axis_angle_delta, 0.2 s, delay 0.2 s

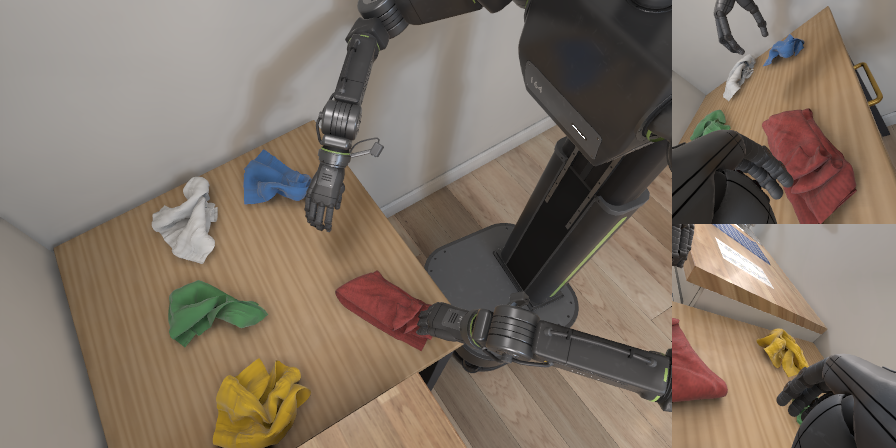R 518 -102 968, 12 13 -98, 67 72 18, 49, tips 12 8 105, 18 70 106, 3 70 105, -11 71 102, -23 73 92. L 407 190 917, 0 0 -100, -58 81 0, 37, tips 13 -14 104, 17 -65 106, 4 -62 105, -10 -62 102, -24 -75 92. Base. Camera 627 375 1802, -11 -48 -87, -92 38 -9

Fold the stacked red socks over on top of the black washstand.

right position: 0.0 0.0 0.0; gripper: 5.0; thumb: 0.0 0.1 0.0; index: 0.0 0.0 0.0; middle: 0.0 0.0 0.0; ring: 0.0 0.0 0.0; little: 0.0 0.0 0.0
left position: -0.4 -1.8 -3.0; rotation: 0.00 0.02 -1.00 2.9; gripper: 2.8; thumb: 0.0 -0.6 0.0; index: 0.0 0.6 -0.1; middle: 0.0 0.3 0.0; ring: 0.0 0.3 0.0; little: 0.0 0.0 0.0
base: 0.0 0.0 0.0
